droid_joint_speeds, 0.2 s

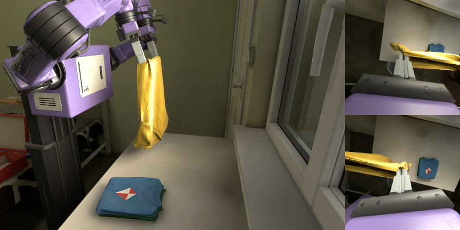R joints 114 34 112 120 -27 -127 -68, 354 -46 1194, 30 12 -95, 40 -91 1, 3. L joints 123 59 105 130 -20 -125 -57, 344 160 1193, 31 -9 -95, 2 -99 10, 3. Torso joints 744. Base. Camera 614 -786 1258, -18 93 -33, 98 20 1

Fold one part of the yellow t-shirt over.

[0.00, 0.00, 0.00, 0.00, 0.00, 0.00, 0.00, 1.00, 0.00, 0.00, 0.00, 0.00, 0.00, 0.00, 0.00, 0.94, 0.000, 0.000, 0.000, 0.00]
